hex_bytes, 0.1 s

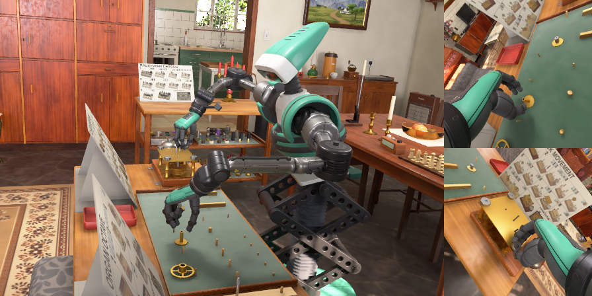R -111 483 1689, 1 100 0, -73 0 -68, 13, tips 8 32 122, 25 59 124, 4 62 125, -10 41 57, -22 41 51. L -69 532 1076, 0 100 0, 88 0 -47, 30, tips 15 -24 124, 24 -69 125, 6 -69 125, -10 -40 66, -22 -39 60. Base. Camera 595, 2 27 96, 100 -8 0

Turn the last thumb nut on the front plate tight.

8097FC7FF8058008F0FFF800800800800800800800800800800800800800800800800800800800800800B02800800800800800800800800800800800800800800800800800800
